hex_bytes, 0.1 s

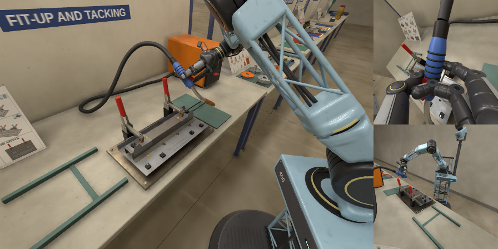R 18 363 800, -79 57 -21, 17 53 83, 0, tips 0 -36 182, 30 21 177, 0 -29 124, -30 15 176. Base. Camera 1433, 3 64 77, 100 -5 0

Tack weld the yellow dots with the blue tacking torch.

79D91478A7DB729873FFF800800800800800800800800800800800800800800800
